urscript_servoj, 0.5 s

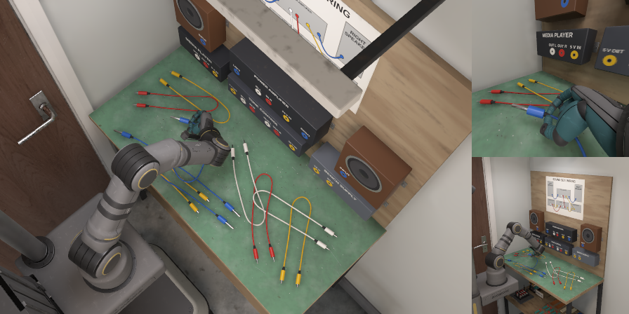R joints -11 40 -12 103 -91 -53 105, 509 180 37, -28 63 -73, 92 40 0, 0, tips 14 31 90, 16 44 92, 5 38 52. Torso joints 539. Base. Camera 93 -473 1593, 26 28 -92, 73 -68 0
servoj([-0.2005, 0.6913, -0.2048, 1.8053, -1.5809, -0.9212, 1.8370])
rq_move(255)
set_thumb([0.014, 0.031, 0.090])
set_index([0.016, 0.044, 0.092])
set_middle([0.005, 0.038, 0.052])
set_torso([0.539])
set_base([0.000, 0.000, 0.0000])

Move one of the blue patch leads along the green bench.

servoj([-0.3151, 0.5443, -0.1001, 2.1042, -1.2615, -0.7417, 1.6125])
rq_move(253)
set_thumb([0.015, 0.039, 0.086])
set_index([0.017, 0.035, 0.087])
